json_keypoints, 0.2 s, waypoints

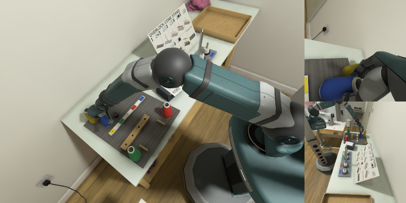R 718 -244 904, -2 -24 -97, 100 -4 -1, 36, tips 15 21 124, 22 72 125, 4 71 125. Base. Camera 380 178 1636, 7 -55 -83, -99 4 -11
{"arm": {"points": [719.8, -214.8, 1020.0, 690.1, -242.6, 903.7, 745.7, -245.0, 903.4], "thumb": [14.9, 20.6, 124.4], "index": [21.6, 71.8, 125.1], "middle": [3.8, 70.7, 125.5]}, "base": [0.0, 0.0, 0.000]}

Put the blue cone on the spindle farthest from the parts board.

{"arm": {"points": [719.9, -214.5, 1020.0, 697.5, -242.8, 903.8, 738.3, -244.7, 903.6], "thumb": [15.1, 26.7, 123.6], "index": [21.4, 68.7, 124.7], "middle": [3.9, 67.9, 124.8]}, "base": [0.1, 0.0, 0.000]}
